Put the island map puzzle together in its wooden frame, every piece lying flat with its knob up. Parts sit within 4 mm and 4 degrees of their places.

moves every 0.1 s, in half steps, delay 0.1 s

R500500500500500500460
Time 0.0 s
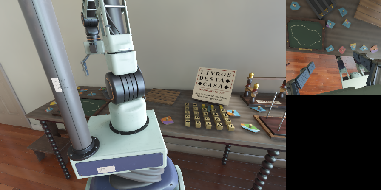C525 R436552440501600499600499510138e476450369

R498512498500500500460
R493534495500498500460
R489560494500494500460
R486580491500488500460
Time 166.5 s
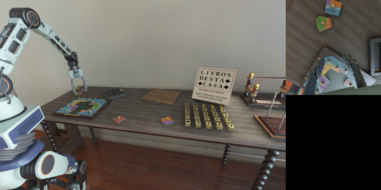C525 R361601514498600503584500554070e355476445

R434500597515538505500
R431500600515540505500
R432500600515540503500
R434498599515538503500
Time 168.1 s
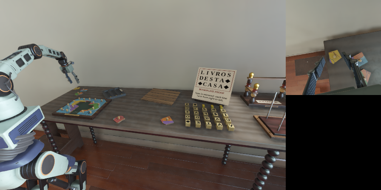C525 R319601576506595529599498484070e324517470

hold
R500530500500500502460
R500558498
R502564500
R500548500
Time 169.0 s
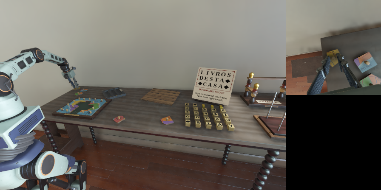C525 R319614576506595529599499484024e324523471

hold
hold
hold
R500494500
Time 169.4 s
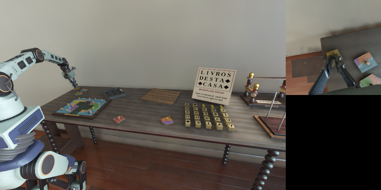C525 R319614575506595529599499484011e324523471

R500472500
R503450495
R510442481500498500500
R522450462498494500500
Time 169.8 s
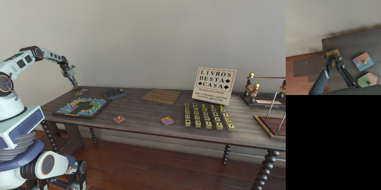C525 R319608575506595530599499484011e324518470

R537466436498484500500
R550484413500472500500
R555494397500460500500
R558500392498452498500
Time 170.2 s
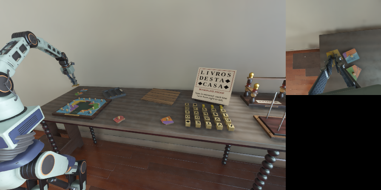C525 R327601562502595531600500496011e329496462

R559502392496448499500
R559502392496448501500
R558502392496448501500
R559502392498448500500
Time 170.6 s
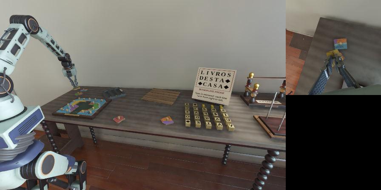C525 R341600536489595529593499537011e353477447

R559502392498446500500
R560502394496448501500
R559504392496448501500
R561502392496448501500
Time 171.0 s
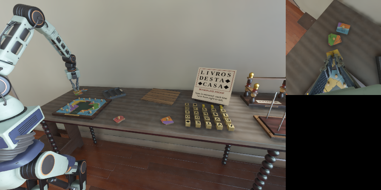C525 R352600516480595523575499567011e368473436

R559502392496452501500
R557504399496460501500
R548508413498476500500
R540514431498488500500
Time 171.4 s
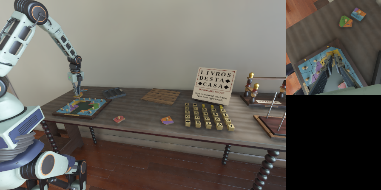C525 R366601491473595513545501589011e383470420

R525526455
R513532476
R505526493
R502514498
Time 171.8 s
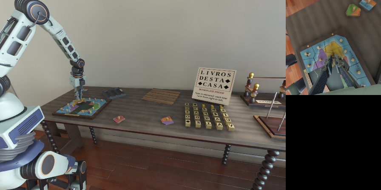C525 R370605482472595512542501591011e386472418

R500506500
hold
hold
hold
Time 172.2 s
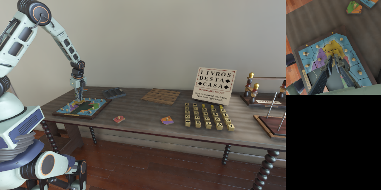C525 R370607482472595511543502590011e387473419

R502504500
R502508500
R500510500
R500510500
R500512500
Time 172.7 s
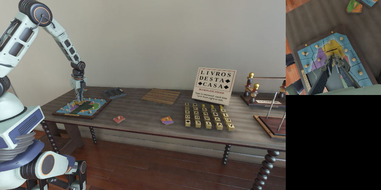C525 R370609482472595511543502590011e387474419

R498510500
R498508500
R498508500
R498506500
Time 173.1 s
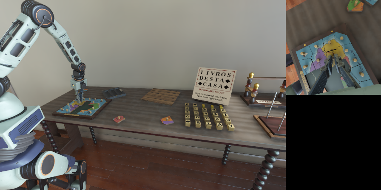C525 R370611482472595511543502590011e388475420

hold
hold
R498502500500500500519
hold
hold
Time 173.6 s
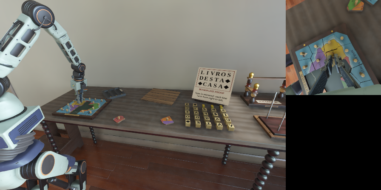C525 R370612482472595511543502590014e388475421

hold
hold
hold
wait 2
R500478500
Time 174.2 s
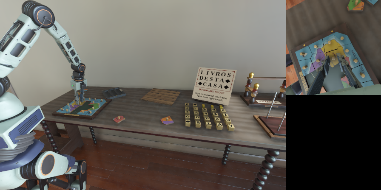C525 R370612482472595511543502590030e388475421

R500456502500500500540
R495450515
R488460538500504500500
R477476569497518497500
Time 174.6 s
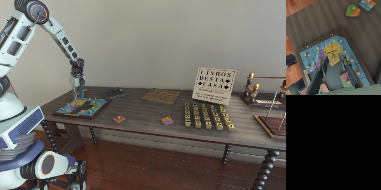C525 R369603485473595512543501590047e385471418

R468488593497534495500
R463496607494548493500
R462500611494556491500
R462500611491558490500
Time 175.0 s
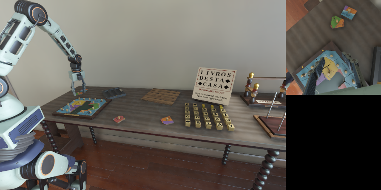C525 R363601505481597514567502575070e375472429

R464500611492560492500
R465502608492558492500
R464502611490560492500
R464502611488560494500
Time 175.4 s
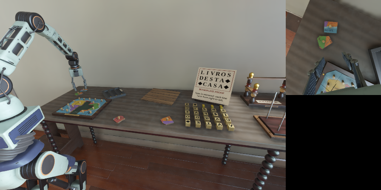C525 R355601529494599513592501539070e358479447

R467502606491556496500
R469502599493546497500
R473500586496532499500
R479500570500518500500
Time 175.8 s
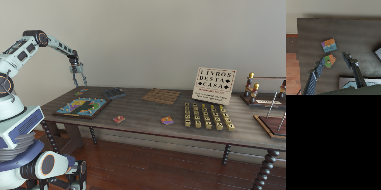C525 R348601551500600505600499502070e344498463

R485498553502508500500
R492498528
hold
hold
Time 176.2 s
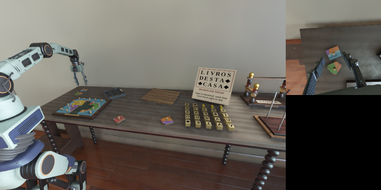C525 R345601560501600505600499496070e341515470

hold
hold
R500520502500500500460
R500538502
